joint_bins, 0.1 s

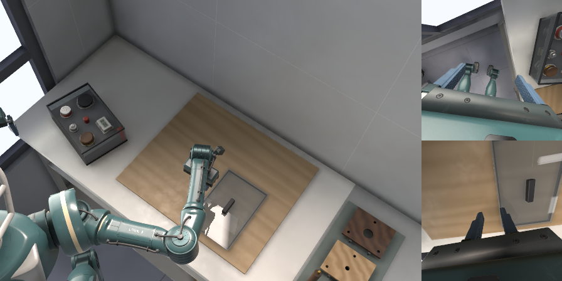R joints 80 131 -87 104 96 -84 27, 123 -631 904, 0 0 -100, -81 -59 0, 36. L joints 108 5 -91 75 -73 95 -109, 463 -41 1027, 0 0 -100, 0 -100 0, 110. Torso joints 335. Base. Camera -525 -370 2386, 46 -21 -86, -36 -93 3

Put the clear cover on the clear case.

131 130 125 115 127 127 116 85 128 128 128 128 128 128 128 255 129 128 128 128
